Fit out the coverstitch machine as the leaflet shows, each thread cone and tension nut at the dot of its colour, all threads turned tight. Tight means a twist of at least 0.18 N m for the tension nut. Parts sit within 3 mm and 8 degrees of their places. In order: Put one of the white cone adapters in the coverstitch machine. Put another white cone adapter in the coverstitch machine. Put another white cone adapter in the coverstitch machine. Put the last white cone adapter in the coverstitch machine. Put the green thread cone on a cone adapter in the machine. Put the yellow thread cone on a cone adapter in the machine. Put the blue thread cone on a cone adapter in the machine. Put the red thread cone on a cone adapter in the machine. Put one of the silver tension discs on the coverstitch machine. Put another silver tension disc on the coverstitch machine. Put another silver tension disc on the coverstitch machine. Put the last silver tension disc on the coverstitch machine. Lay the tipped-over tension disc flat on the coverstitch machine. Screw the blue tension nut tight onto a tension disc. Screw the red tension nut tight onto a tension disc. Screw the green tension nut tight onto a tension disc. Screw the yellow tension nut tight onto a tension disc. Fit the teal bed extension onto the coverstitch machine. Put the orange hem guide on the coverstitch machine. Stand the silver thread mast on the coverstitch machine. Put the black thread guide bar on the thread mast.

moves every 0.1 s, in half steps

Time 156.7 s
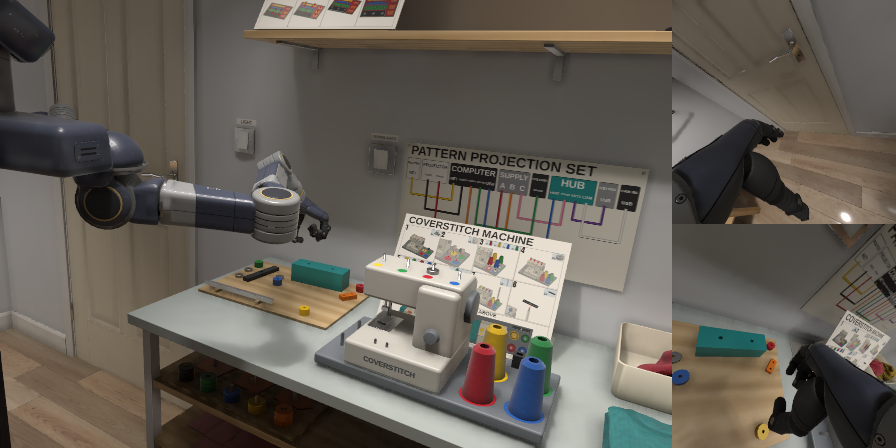C515 R488600577500600500588500547022t517521606i517573607m507544575r490540566l478539559e472559486 L322582621500600500516500401096t515512623i521394624m504394625r487393622l472396602e251550577

R430530575502504500500e489512588
R430532575502504500500e482514590
R430532575500504500500e475512593
R430530575e469510594
R430530575500502500500e461512592
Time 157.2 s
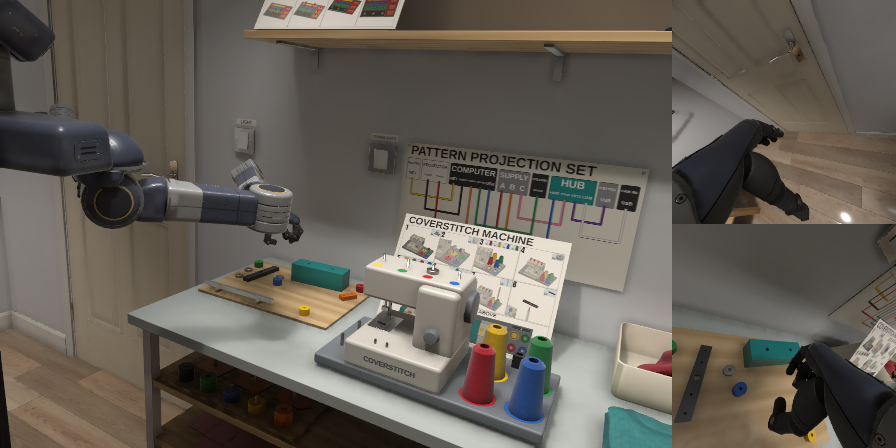C515 R469610598500600499590500544022t517521606i517573607m507544575r490540566l478539559e467562510 L322582621500600500516500401096t515512623i521394624m504394625r487393622l472396602e251550577

R430532575502504500500e456512587
R430532575e448512585
R433534573500502498500e438516585
R433536573500502498500e431514581
R436544568502502500500e429516572
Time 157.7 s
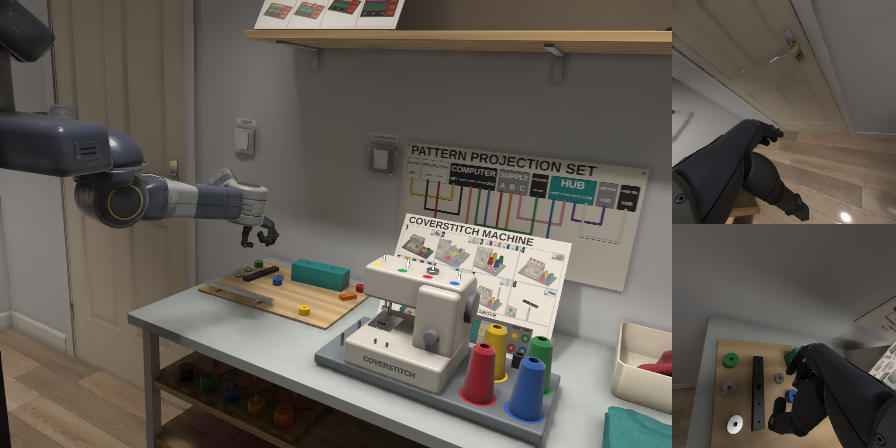C515 R447621622500600499591500542022t517521606i517573607m507544575r490540566l478539559e451566534 L321582621500600500516500401096t515512623i521394624m504394625r487393622l472396602e251550577

R441550563502502500500e425520563
R457550548e431524550
R476544525e454520531
R490530508
R498512500
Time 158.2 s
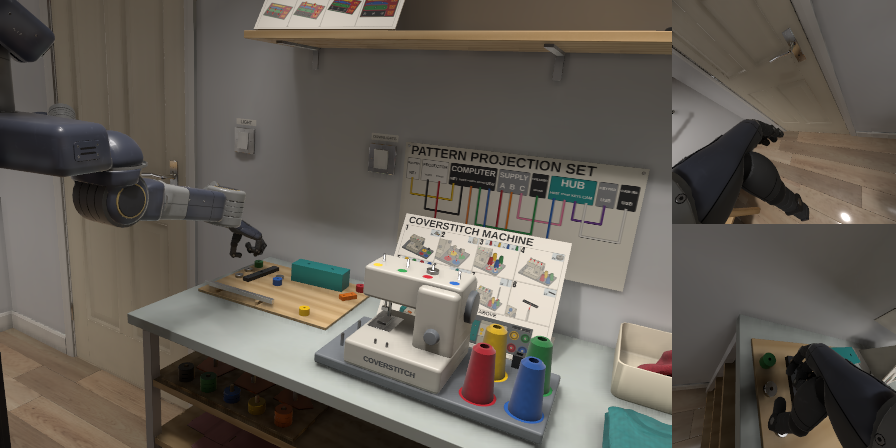C515 R439632631500600500591500541022t517521606i517573607m507544575r490540566l478539559e437570545 L321582621500600500516500401096t515512623i521394624m504394625r487393622l472396602e251550577

hold
hold
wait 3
R503500497
hold
hold
